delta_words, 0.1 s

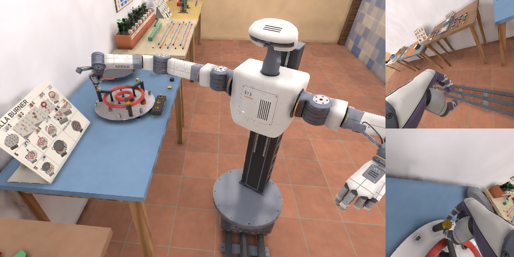R -557 706 1255, 1 100 0, -63 1 77, 11, tips 12 28 124, 16 65 126, 6 44 70, -10 40 63, -21 40 56. L 431 596 412, -1 100 1, 83 0 55, 25, tips 15 -27 124, 24 -67 126, 7 -67 126, -10 -40 66, -21 -40 60. Base. Camera 819, 0 63 78, 100 1 0

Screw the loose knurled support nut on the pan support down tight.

R right 0 tipaway 0 open 6t503496500i499504500m500500500r500500500l500501500 L right 0 close 1t500500500m500500500r500500500l500500499
